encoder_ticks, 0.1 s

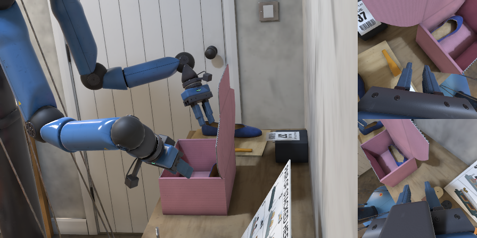R joints 31 14 89 46 -100 -81, 539 -305 224, 35 62 -70, 87 -50 -1, 36. L joints 17 4 94 29 -85 116, 522 237 148, 34 -40 -85, -75 -66 0, 27. Torso joints 824. Base. Camera 818 -1494 801, -21 92 -34, 98 19 -10
2398,2212,3056,2573,911,1126,36,2239,2093,3122,2374,1082,3364,27,824,0,0,2048

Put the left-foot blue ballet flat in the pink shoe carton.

2398,2212,3056,2572,911,1126,36,2308,2092,3100,2359,1129,3396,27,824,0,0,2048
